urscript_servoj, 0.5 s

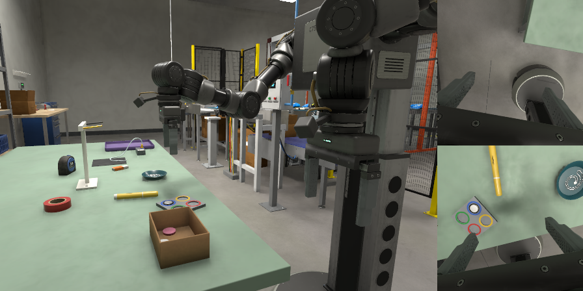R joints 45 -15 -12 66 -5 -112 24, 626 -49 145, 0 0 -100, 0 -100 0, 110. L joints 91 59 -113 114 -69 -9 143, 422 400 118, 0 0 -100, 0 -100 0, 110. Torso joints 815. Camera 745 738 293, -32 -93 -18, -95 33 1
servoj([0.7807, -0.2699, -0.2154, 1.1458, -0.0906, -1.9630, 0.4243]) # right
rq_move(0) # right
servoj([1.5805, 1.0343, -1.9760, 1.9967, -1.2045, -0.1552, 2.5037]) # left
rq_move(0) # left
set_torso([0.815])

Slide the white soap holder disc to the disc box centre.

servoj([0.7860, -0.2729, -0.2093, 1.1521, -0.1002, -1.9760, 0.4314]) # right
servoj([1.5918, 1.0379, -1.9721, 2.0065, -1.2164, -0.1478, 2.5112]) # left
set_torso([0.798])
